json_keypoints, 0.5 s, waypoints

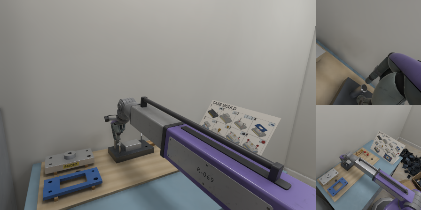R 788 275 98, 4 0 -100, 96 27 4, 10, tips 15 27 122, 15 70 123, 6 35 82, -9 30 74, -18 31 65. Base. Camera -63 308 473, 94 -27 -23, -27 -96 4
{"arm": {"points": [783.1, 274.9, 217.5, 772.8, 271.4, 97.0, 802.2, 279.5, 98.1], "thumb": [15.4, 26.7, 122.2], "index": [15.3, 69.6, 123.0], "middle": [6.2, 34.9, 82.2], "ring": [-8.5, 30.2, 73.9], "little": [-17.5, 31.4, 64.6]}, "base": [0.0, 0.0, 0.000]}

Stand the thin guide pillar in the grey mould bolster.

{"arm": {"points": [848.7, 94.9, 238.6, 835.0, 91.5, 118.4, 865.0, 99.1, 118.7], "thumb": [15.5, 26.3, 122.3], "index": [15.3, 69.2, 123.0], "middle": [6.1, 36.8, 87.1], "ring": [-8.6, 31.6, 78.0], "little": [-17.5, 32.5, 70.8]}, "base": [0.2, 0.2, 0.000]}
